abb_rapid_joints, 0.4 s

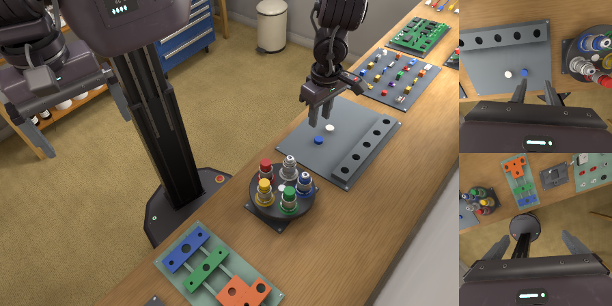R joints -29 136 50 123 -75 38 159, 393 -205 1259, 0 0 -100, 0 -100 0, 110. L joints 90 63 -111 111 -70 -7 138, 412 290 994, 0 0 -100, 3 -100 0, 36. Torso joints 881. Base. Camera 813 -184 1581, -58 29 -76, 55 83 -10
T_ROB_R: MoveAbsJ [-28.6,135.6,50.4,123.1,-75.0,38.0,158.9], vmax, fine, tool0;
T_ROB_R: g_MoveTo 110.0;
T_ROB_L: MoveAbsJ [90.3,63.3,-110.9,110.8,-70.2,-7.3,137.8], vmax, fine, tool0;
T_ROB_L: g_MoveTo 35.6;
Set_torso [880.6];
Set_base [0.0,0.0,0.0];

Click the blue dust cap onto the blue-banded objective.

T_ROB_R: MoveAbsJ [-29.2,135.6,50.2,123.2,-74.5,37.4,159.1], vmax, fine, tool0;
T_ROB_L: MoveAbsJ [85.1,67.1,-115.4,107.5,-61.6,-10.6,129.8], vmax, fine, tool0;
Set_torso [884.3];
